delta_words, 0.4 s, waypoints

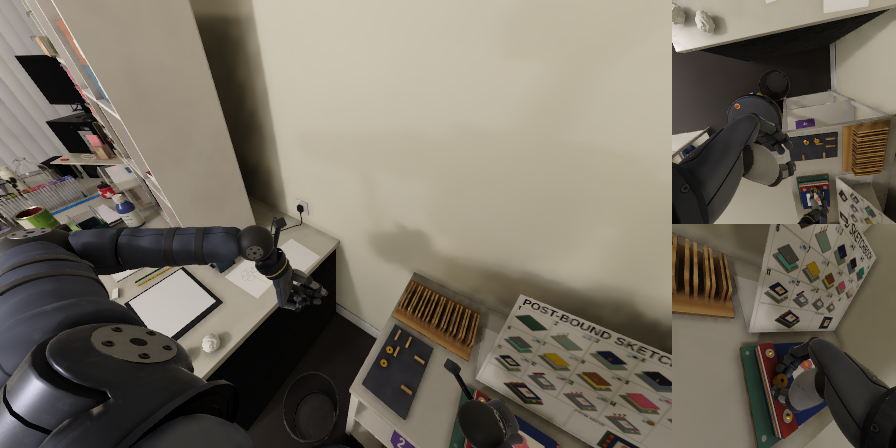R 367 745 120, 0 100 1, 98 0 22, 20, tips 15 30 124, 23 65 125, 6 65 124, -10 43 56, -22 42 51. L -42 505 324, 87 49 -10, 48 -87 -6, 17, tips 15 -31 125, 24 -62 126, 6 -63 125, -10 -40 66, -21 -39 60. Base. Camera 809, 0 64 77, 100 0 0

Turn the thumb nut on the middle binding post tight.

R near 1 tipnear 1 ccw 53 open 1t500500500i500501500m500499500r500499501l500499501 L right 0 close 1t501499499i500500500m500500500r500500500l500500500
